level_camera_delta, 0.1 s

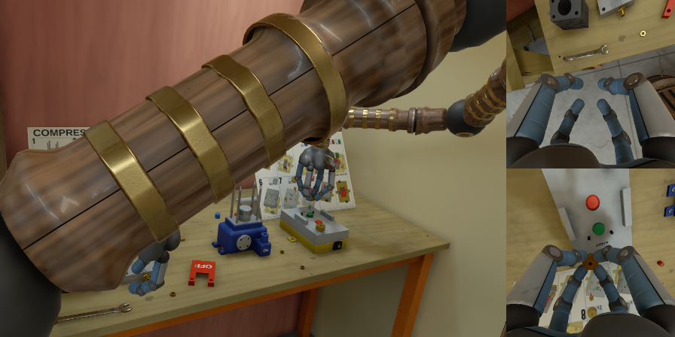R 263 472 1299, -1 100 1, -86 -1 51, 23, tips 0 -22 178, 22 -1 178, 0 21 178, -21 0 178. L -198 437 651, -34 91 23, 53 -2 85, 43, tips 0 31 178, 31 0 179, 0 -31 179, -31 0 179. Camera 601, 3 29 96, 99 -11 0

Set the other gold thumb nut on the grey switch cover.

R504515513499500498485t500510495i483499491m500483491r517500491 L500500500500500500500t500500500i500500500m500500500r500500500
